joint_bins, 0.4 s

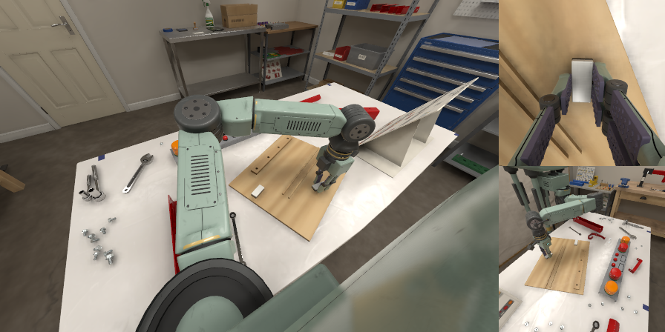R joints 11 105 88 110 75 86 -24, 408 -425 32, 0 0 -100, -99 11 0, 22. Torso joints 577. Base. Head -29 48. Camera 225 -38 505, 59 -32 -74, -48 -88 0

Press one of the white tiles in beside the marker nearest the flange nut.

128 128 128 128 128 128 128 0 128 128 128 128 128 128
